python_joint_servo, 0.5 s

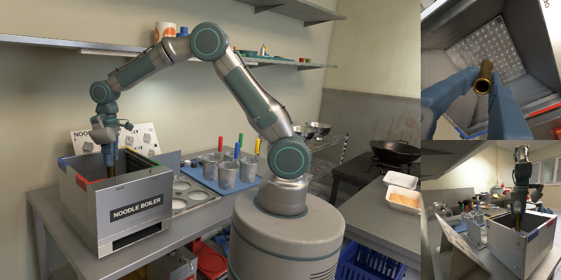R joints -49 34 88 -1 58 -8, 426 452 237, 0 -1 -100, -84 54 -1, 26. Torso joints 197. Base. Camera -539 642 602, 82 -51 -27, -51 -86 6
arm.servo_j([-0.855, 0.600, 1.537, -0.010, 1.010, -0.145])
arm.gripper.move(0.026)
torso.move(0.197)
base.move(0.000, 0.000, 0.000)

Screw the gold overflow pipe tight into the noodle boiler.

arm.servo_j([-0.843, 0.627, 1.491, -0.014, 1.029, 1.018])
arm.gripper.move(0.000)
